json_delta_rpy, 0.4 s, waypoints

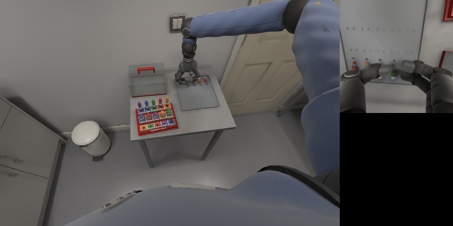R 839 -230 905, -1 -5 -100, 2 100 -5, 20, tips 0 -22 158, 15 20 160, -15 20 160. Base. Head -8 57. Camera 128 -15 1678, 53 -7 -84, -14 -99 0

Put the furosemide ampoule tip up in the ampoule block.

{"arm": {"position": {"x": 27.4, "y": -9.9, "z": -23.3}, "rotation": {"roll": -3.0, "pitch": -0.2, "yaw": 0.7}, "index": {"index_x": 0.0, "index_y": 0.0, "index_z": -0.1}, "middle": {"middle_x": 0.0, "middle_y": 0.0, "middle_z": 0.1}}, "head": {"pan": 0.0, "tilt": -0.2}}
